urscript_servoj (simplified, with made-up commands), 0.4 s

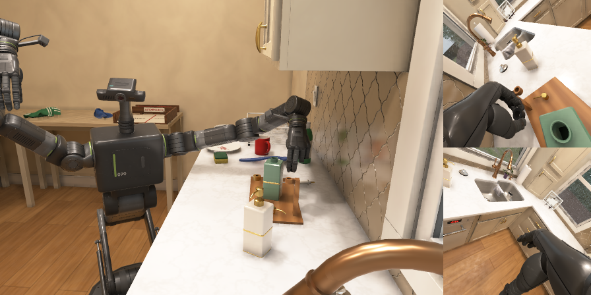R joints 169 50 -93 74 -75 115 -153, 373 -339 399, 0 0 -100, 100 0 0, 96, tips 15 -12 123, 21 106 124, 4 106 125, -13 107 122, -28 104 102. L joints 124 56 -84 48 108 -87 -35, 592 469 155, 2 -3 -100, -84 54 -3, 13, tips 15 -31 125, 24 -59 126, 7 -60 126, -10 -42 59, -21 -41 54. Torso joints 171. Base. Camera 1460 -192 546, -87 40 -29, 41 91 0
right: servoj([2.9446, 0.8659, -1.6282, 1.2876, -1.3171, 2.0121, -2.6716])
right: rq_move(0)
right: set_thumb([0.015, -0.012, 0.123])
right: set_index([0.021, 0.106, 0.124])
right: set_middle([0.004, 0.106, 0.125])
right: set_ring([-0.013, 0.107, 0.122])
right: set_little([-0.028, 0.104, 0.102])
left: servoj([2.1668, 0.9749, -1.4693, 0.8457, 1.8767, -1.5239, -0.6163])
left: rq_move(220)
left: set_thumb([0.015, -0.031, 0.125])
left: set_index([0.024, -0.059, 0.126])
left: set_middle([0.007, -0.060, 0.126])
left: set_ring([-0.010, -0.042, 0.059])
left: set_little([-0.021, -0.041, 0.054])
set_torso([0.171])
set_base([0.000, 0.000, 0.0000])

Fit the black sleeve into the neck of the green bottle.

right: servoj([2.9420, 0.8685, -1.6288, 1.2922, -1.3165, 2.0099, -2.6697])
left: servoj([2.2870, 1.1238, -1.4552, 1.0660, 1.9629, -1.6520, -0.4213])
left: rq_move(255)
left: set_thumb([0.016, -0.039, 0.123])
left: set_index([0.023, -0.054, 0.125])
left: set_middle([0.006, -0.056, 0.125])
left: set_ring([-0.010, -0.041, 0.059])
left: set_little([-0.020, -0.040, 0.055])
set_torso([0.172])
